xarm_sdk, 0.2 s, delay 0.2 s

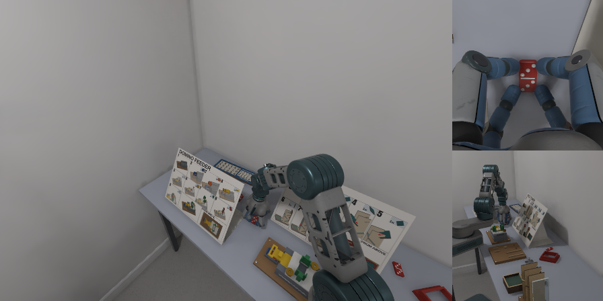R 533 189 16, 1 0 -100, 86 51 0, 35, tips 0 -27 157, 28 0 157, 0 27 157, -27 0 157. Base. Camera 24 188 777, 78 23 -58, 29 -96 0
arm.set_servo_cartesian([532.8, 188.7, 15.7, 179.7, 0.2, 120.7])
arm.set_gripper_position(186)
arm.move_thumb(0.0, -26.9, 157.0)
arm.move_index(28.1, 0.0, 156.6)
arm.move_middle(0.0, 27.3, 157.1)
arm.move_ring(-27.4, 0.0, 157.0)
base.move(0.0, 0.0, 0.0)

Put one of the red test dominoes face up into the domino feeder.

arm.set_servo_cartesian([496.2, 177.8, 14.8, 180.1, 0.1, 121.6])
arm.set_gripper_position(106)
arm.move_thumb(0.0, -25.1, 156.3)
arm.move_index(26.3, 0.0, 156.5)
arm.move_middle(0.0, 23.3, 155.6)
arm.move_ring(-24.6, 0.0, 156.0)
base.move(0.1, 0.0, 0.0)
